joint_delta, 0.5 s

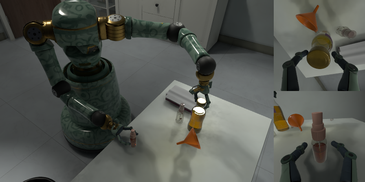R joints 38 -7 -45 70 60 -7 36, 494 186 42, 64 76 -14, 76 -64 0, 45, tips 0 -29 96, 0 28 97. L joints 102 81 -84 79 87 -78 15, 456 476 160, 13 4 -99, -95 -29 -14, 44, tips 0 29 96, 0 -26 96. Torso joints 14. Camera 1008 124 730, -76 12 -64, 16 99 0

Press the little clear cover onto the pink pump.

R500500500500500500500501t500500500i500500500 L491499497496501512498496t500496500i500501501
